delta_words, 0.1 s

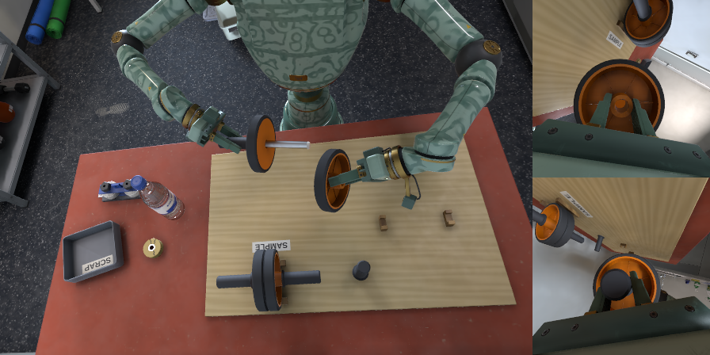R -201 749 438, 81 39 -45, 25 47 85, 30. L 46 726 304, -87 50 -3, -47 -83 -31, 34. Base. Camera 937, -15 90 41, 99 17 0

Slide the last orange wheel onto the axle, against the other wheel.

R left 3 up 6 near 3 cw 1 close 30 L left 6 up 20 near 16 tipaway 7 ccw 7 tipleft 8 close 34 B500500500
